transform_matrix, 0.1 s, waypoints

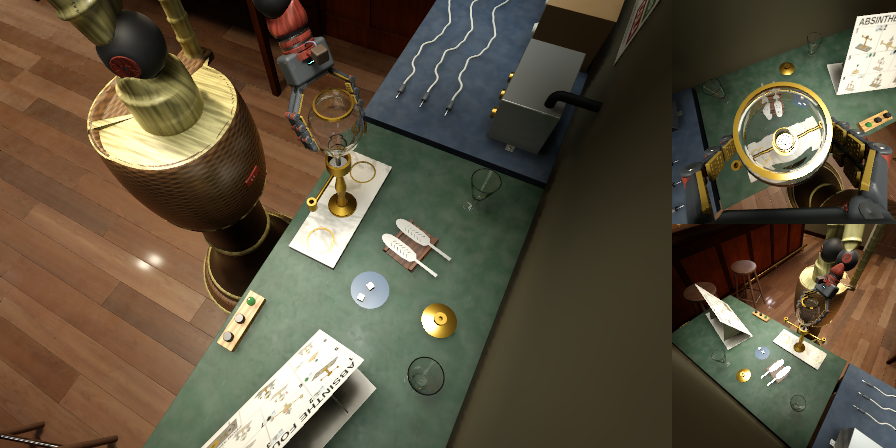R 443 57 1196, 49 -26 -84, -46 -89 0, 120. Base. Camera 701 -433 1862, -23 39 -89, 91 40 -6
matrix: 0.741 -0.464 0.486 0.443 -0.386 -0.886 -0.256 0.057 0.550 0.002 -0.835 1.196; gripper: 0.120
base: 0.000 0.000 0.000

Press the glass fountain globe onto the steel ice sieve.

matrix: 0.741 -0.467 0.483 0.443 -0.389 -0.884 -0.258 0.057 0.547 0.004 -0.837 1.197; gripper: 0.110
